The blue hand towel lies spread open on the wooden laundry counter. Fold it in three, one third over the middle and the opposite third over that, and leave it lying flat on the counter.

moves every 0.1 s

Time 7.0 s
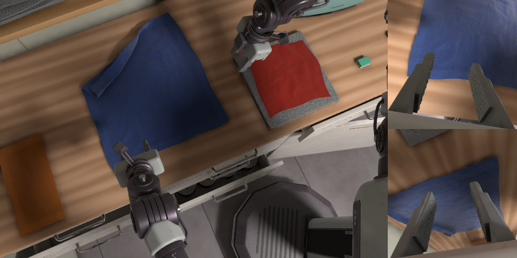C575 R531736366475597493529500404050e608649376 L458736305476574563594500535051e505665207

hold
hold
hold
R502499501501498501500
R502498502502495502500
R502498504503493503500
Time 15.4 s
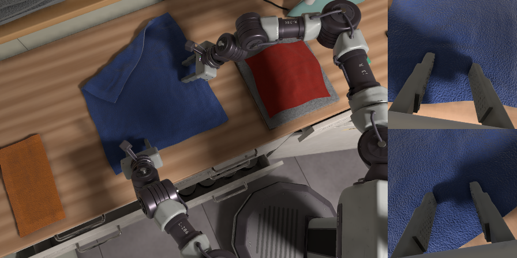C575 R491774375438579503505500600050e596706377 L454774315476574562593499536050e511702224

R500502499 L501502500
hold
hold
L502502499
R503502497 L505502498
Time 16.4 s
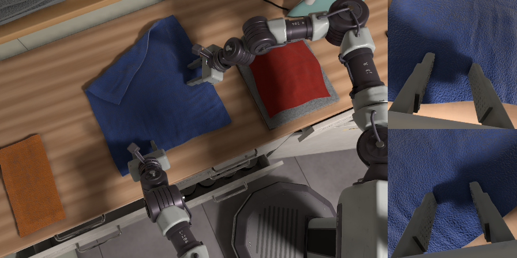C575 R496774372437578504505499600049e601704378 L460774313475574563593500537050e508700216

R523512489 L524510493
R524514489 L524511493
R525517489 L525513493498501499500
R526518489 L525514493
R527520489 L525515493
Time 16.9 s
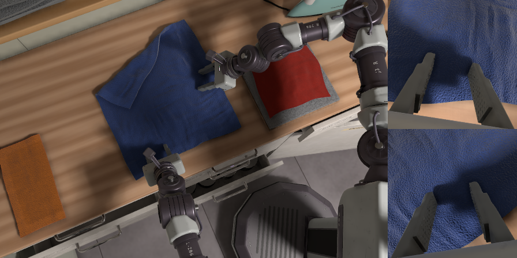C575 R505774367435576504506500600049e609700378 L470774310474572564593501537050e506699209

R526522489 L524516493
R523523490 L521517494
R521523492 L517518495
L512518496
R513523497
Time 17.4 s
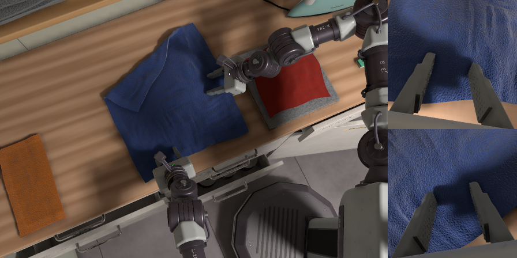C575 R511774364434575504506500600048e614697378 L477774308474572565593500537049e505699205

hold
hold
L507517497
R512519497 L508515496
R514515496 L509512495
R517512496 L511510492
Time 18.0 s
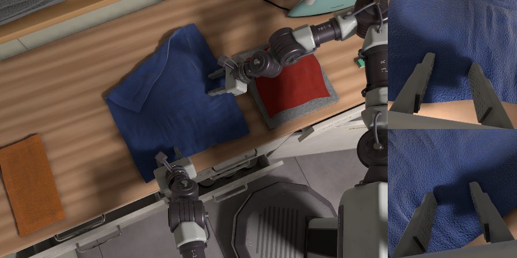C575 R513774363435576504506500600049e615696378 L478774308474572564593500537050e504699204

R519510495 L512509490
R521509494 L512508488
R519509494 L511508487
R515508495 L509508489
R511506497 L506507492
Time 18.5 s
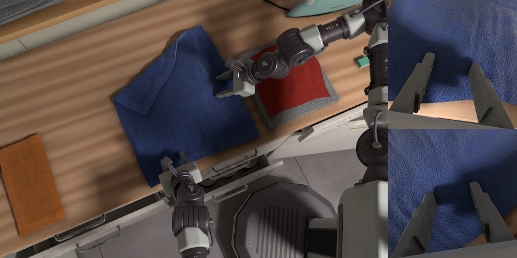C575 R519774361436577504505500600049e619693377 L482774304475573564593500536050e504698200

R506499498500500497500 L504503494
R500488498500502498500 L502498495498502499500
R488473495500504500500 L500490495498505499500
R477463491500506501500 L497482493499508500500
R468464488500507501500 L493479491499512500500
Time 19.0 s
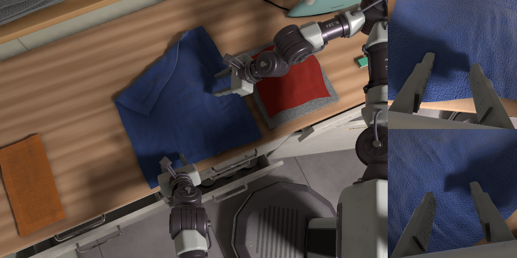C575 R516765360437578506510500599050e616694378 L482770302480575563595500530051e503694198

R461472487500507501500 L491483489499515500500
R458482487501506501500 L490488490499517499500
R458488487501506501500 L490491489499518499500
R460494487501505501500 L491493489499518500500
R462497488501505502500e453514487 L491493488500518500500
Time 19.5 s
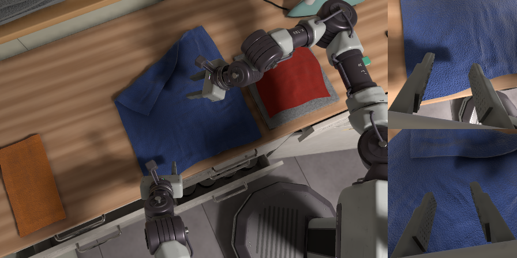C575 R494756354437577513521500598050e589706376 L476764297500576565600500500051e503689196

R464500488501505502500e457510486 L492495488500518500500
R464502488500505501500e459506485 L491497488499518500500
R466506488500505501500e462505483 L491499488499518500500
R467508489501505501500e465506483 L491499488499517500500
R471509490501505502500e470508483 L492500488499516500500
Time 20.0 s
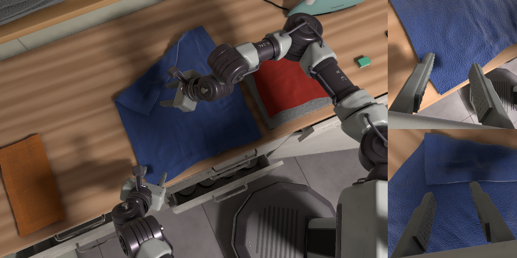C575 R475759349437575519529500596050e569709369 L470763291520577561595500468051e505688204

R476509491501505502500 L493501490499515501500
R484508494500504501500 L495501491500512501500
R490506496500503501500 L498500493500508500500
R496503497 L501500495500504500500
hold
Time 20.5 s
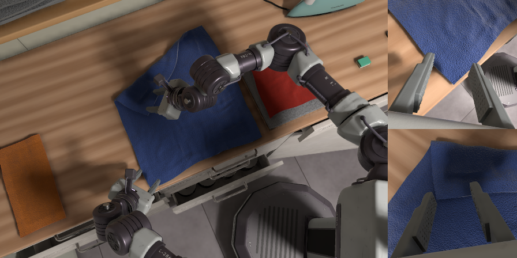C575 R466763347437574523535500594050e561712364 L467763288531577556587500451051e507692215

hold
L502499498500500500500
hold
hold
hold
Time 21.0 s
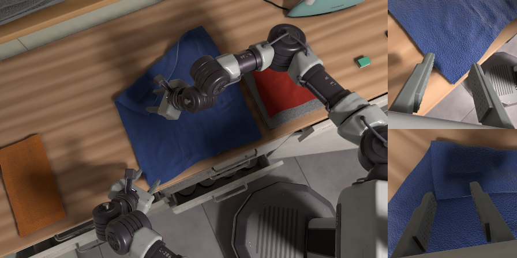C575 R466763347437574524535500594050e561712364 L467763288531577555587500451051e508693215

hold
R501498498 L504499498
R502497497
hold
L503500498
R501499499
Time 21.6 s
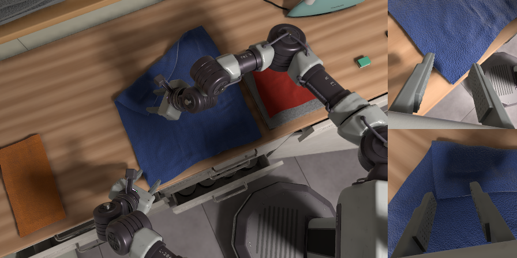C575 R466762346437574524535500594050e561712364 L467763288531577555587500451051e507692215

L503499498
R499503499
R496512500
R493519501
R491520501
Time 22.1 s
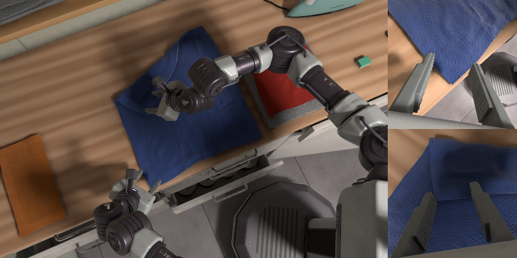C575 R464767347437574524535500594050e561714363 L467763288531577555587500451051e507692215

R491517501
R492512501
R495508501
R497504500
R499503500
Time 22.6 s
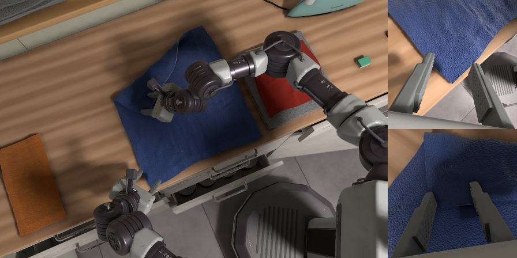C575 R460773348437574524535500594049e560717361 L467763288531577555587500451051e507692215

R500502499
hold
R500502499
hold
R500502499
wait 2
R501502499500500500490
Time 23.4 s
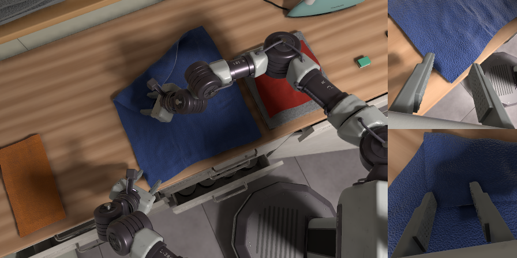C575 R460773348437574524535500594049e560717361 L467763288531577555587500451051e507692215

R501502499500500500490
R500502499500500500490
R501502498500500500490
R501501498500500500490
R501501498500500499490
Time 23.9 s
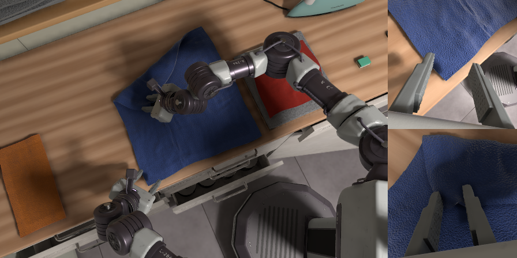C575 R460774349437574524536500593028e560718361 L467763288531577555587500451051e507692215

R501501499500499499490
R501501498500499500490
R501501499500500500490
R501501499500500500492
R501500499500500500494
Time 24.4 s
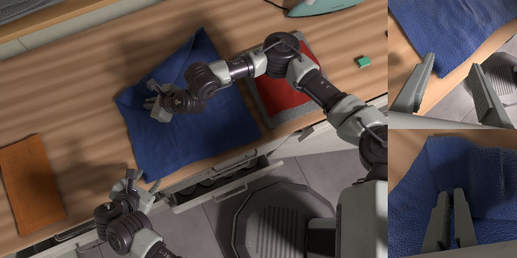C575 R459774349437574524535500594007e560718361 L467763288531577555587500451051e507692215

hold
R501501499
hold
hold
R501502499500500499490
hold
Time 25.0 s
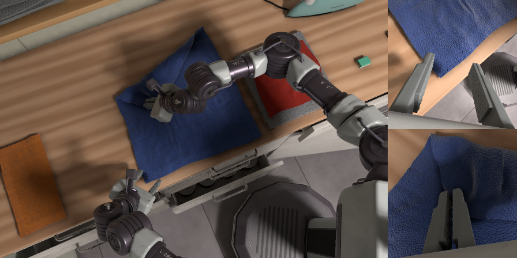C575 R459774349437574524535500594005e560718361 L467763288531577555587500451051e507692215

hold
hold
R500502499
hold
hold
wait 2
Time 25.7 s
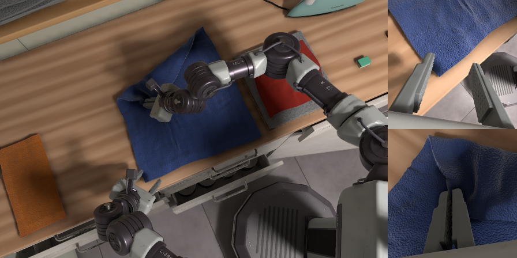C575 R459774349437574524535500594004e559718361 L467763288531577555587500451051e507692215

R498494502500500500500
R493485505500500501500
R487474511500500502500
R483468514501500503500
R478469519502501505500
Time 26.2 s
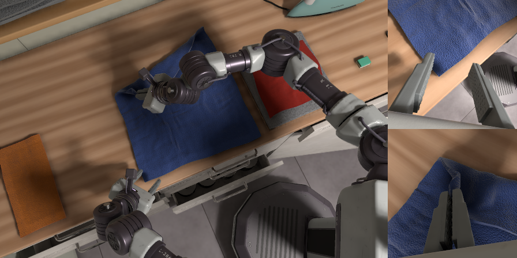C575 R453764354435572524535500594004e558714361 L467763288531577555587500451051e507692215

R473476523502501506500
R470490526502500506500
R469503527502500505500
R470513526502500505500
R473517524502500505500
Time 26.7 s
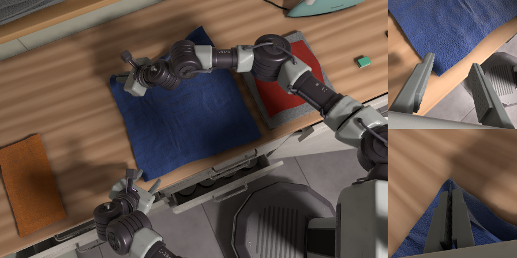C575 R437764368429565526535501594004e552713357 L467763288531577555587500451051e507692215

R476519522502500504500
R479518519502501503500
R484514514
R489510509501500502500
R496504504
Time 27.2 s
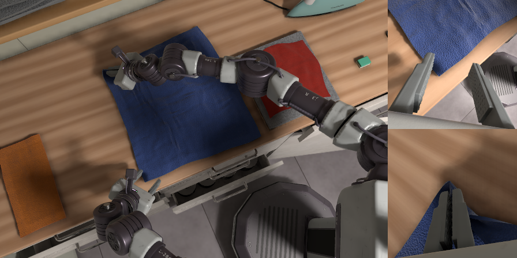C575 R427772377426562527535500594004e543716347 L467763288531577555587500451051e507692214

R501501501
hold
hold
hold
hold
R502499497
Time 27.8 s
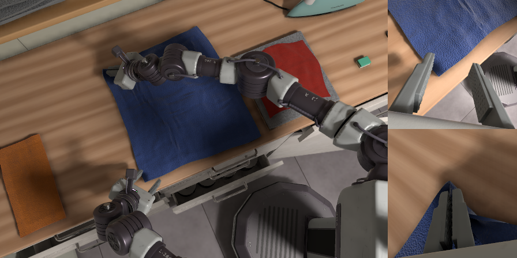C575 R428773377426562528535500594004e542716347 L467763288531577555587500451051e507692215

hold
R502499498
hold
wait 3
Re496506493
Re497511492
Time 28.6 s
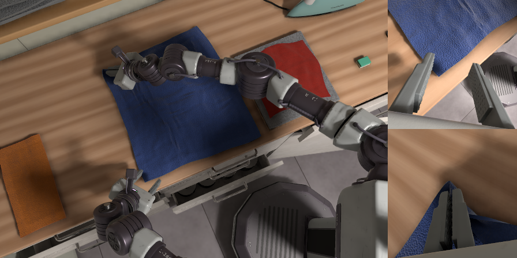C575 R427772377426562528535500594004e542717346 L467763288531577555587500451051e507692215

Re496513491
Re497511491
Re497511491
R502499498e497511491
Re496510490
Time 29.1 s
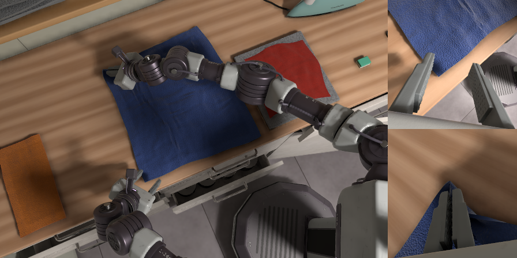C575 R427773377426562528535500594004e543724344 L467763288531577555587500451051e507692215

Re496510490
Re496510489
R502498498500500500540e496509489
R501495499500500500540e495502492
R500491501501501500540
